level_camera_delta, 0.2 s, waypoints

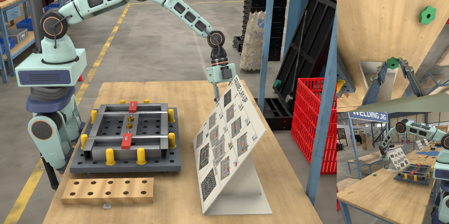R 216 614 1316, 15 93 -34, 92 -1 39, 41. Base. Camera 1523, -1 42 91, 100 2 0

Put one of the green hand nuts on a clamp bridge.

R462454508503514501489 B500500500
